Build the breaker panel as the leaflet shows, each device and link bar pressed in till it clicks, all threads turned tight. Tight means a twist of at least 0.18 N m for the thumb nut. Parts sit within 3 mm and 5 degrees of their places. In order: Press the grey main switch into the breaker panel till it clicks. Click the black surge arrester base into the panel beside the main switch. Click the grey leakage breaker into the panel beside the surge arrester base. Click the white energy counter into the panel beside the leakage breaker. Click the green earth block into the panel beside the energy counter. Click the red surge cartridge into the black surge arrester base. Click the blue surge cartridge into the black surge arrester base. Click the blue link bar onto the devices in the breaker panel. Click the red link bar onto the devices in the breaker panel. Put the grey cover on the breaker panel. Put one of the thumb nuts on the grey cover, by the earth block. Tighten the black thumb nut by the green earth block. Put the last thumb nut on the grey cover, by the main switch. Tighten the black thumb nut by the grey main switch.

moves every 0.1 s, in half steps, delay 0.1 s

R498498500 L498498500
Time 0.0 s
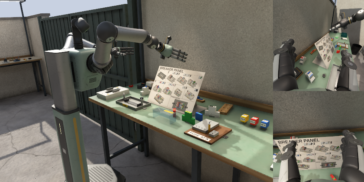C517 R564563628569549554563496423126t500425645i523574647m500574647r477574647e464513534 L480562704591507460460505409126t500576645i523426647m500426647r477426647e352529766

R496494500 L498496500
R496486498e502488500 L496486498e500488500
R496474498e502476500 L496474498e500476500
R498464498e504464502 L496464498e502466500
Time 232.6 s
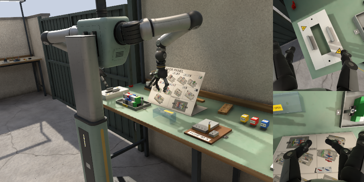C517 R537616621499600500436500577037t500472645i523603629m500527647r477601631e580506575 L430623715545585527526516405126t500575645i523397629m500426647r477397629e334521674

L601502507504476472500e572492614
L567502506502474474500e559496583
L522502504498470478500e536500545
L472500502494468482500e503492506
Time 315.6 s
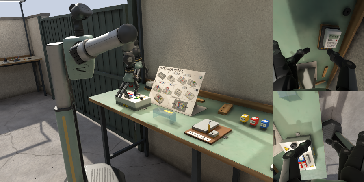C517 R486616604500600500420500439041t500469645i523602629m500528647r477599633e489517536 L509621736524597499580481557049t500534645i523397629m500468647r477400631e432538776

L516502551519528512500e534464481
L517500555519528512500e532466481
L517500555521528512500e532478481
L515502555521530512500e536476477
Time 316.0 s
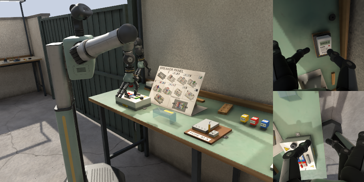C517 R486616604500600500420500439041t500469645i523602629m500528647r477599633e489517536 L513622748517598509593481532049t500534645i523397629m500468647r477400631e438533773

L517500555521528512500e536474475
L517498557521528512500e532482477
L515500555521528512500
L515502555521530512500
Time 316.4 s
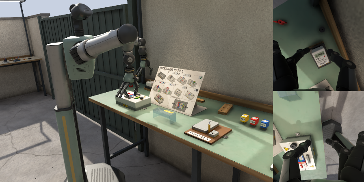C517 R486617604500600500420500439041t500469645i523602629m500528647r477599633e489517536 L517622759511597519598486511049t500534645i523397629m500468647r477400631e444528768

L515508553521530512500
L512528547519524510500
L509550539517520509500
L506554522510512505500
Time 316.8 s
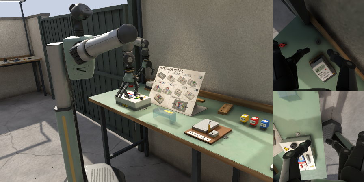C517 R486617604500600500420500439041t500469645i523602629m500528647r477599633e489517536 L521626773507594533599497486049t500534645i523397629m500468647r477400631e450529765

L501544508
L498520500
hold
L498498496
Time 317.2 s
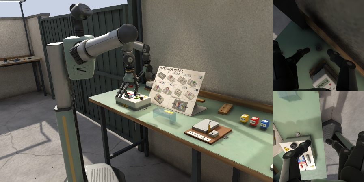C517 R486617604500600500420500439041t500469645i523602629m500528647r477599633e489517536 L522635776507593537598501481049t500534645i523397629m500468647r477400631e453533763

hold
hold
hold
hold
hold
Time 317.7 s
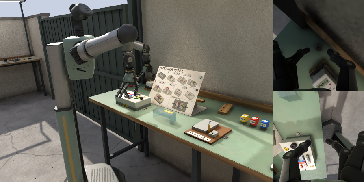C517 R486617604500600500420500439041t500469645i523602629m500528647r477599633e489517536 L522635776507593537598500481049t500534645i523397629m500468647r477400631e453534763

L498496500
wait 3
L500516500500492500500
L502536500500484500500t500499500m500502500r500498498
L502550500500484500500t500500501m500501500
